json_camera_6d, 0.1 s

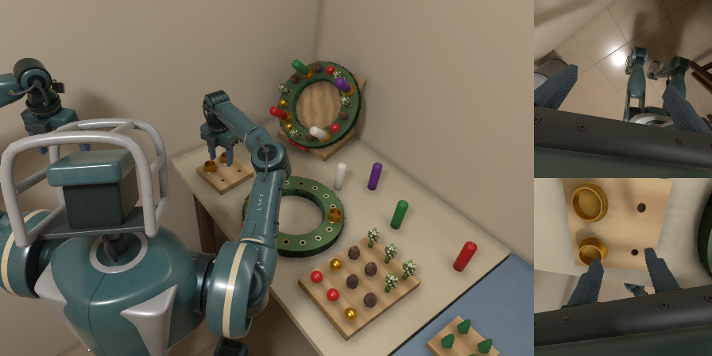R -147 -61 1267, -2 74 67, 86 35 -36, 54. L -501 -64 977, -2 73 68, 98 14 -12, 110. Base. Camera 1716, 2 -73 -68
{"right": {"position": [-0.147, -0.061, 1.267], "rotation": [0.505, -0.574, 0.645, 0.863, 0.351, -0.363], "gripper": 0.054}, "left": {"position": [-0.501, -0.064, 0.977], "rotation": [0.186, -0.669, 0.719, 0.982, 0.143, -0.121], "gripper": 0.110}, "base": [0.000, 0.000, 0.000]}

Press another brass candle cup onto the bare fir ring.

{"right": {"position": [-0.184, -0.067, 1.288], "rotation": [0.504, -0.579, 0.641, 0.864, 0.353, -0.360], "gripper": 0.054}, "left": {"position": [-0.501, -0.064, 0.977], "rotation": [0.186, -0.669, 0.719, 0.982, 0.142, -0.122], "gripper": 0.110}, "base": [0.000, 0.000, 0.000]}
